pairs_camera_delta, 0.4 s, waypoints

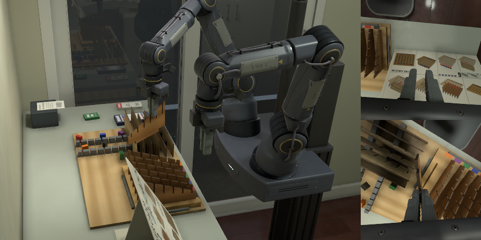R -98 -27 1653, -2 88 48, 77 32 -56, 3. L 67 74 1231, -3 88 47, 28 46 -84, 14. Base. Camera 987, 4 -88 -47

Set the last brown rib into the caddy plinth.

R: position x=-7 y=+5 z=-12 rotation rx=+2.0 ry=-33.8 rz=-18.1 grip=-3 | L: position x=+0 y=+0 z=+0 rotation rx=-0.1 ry=+0.0 rz=+0.0 | base forward=+0 left=+0 turn_left=+0.0
